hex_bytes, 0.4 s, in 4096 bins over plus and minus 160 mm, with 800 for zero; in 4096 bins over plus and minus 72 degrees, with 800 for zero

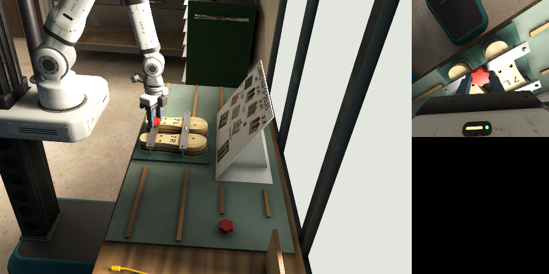R -146 715 1109, 0 100 0, 47 0 88, 40. Base. Camera 811, 3 57 82, 100 -6 0

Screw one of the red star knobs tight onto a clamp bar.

800800800801804D63BD1800800800
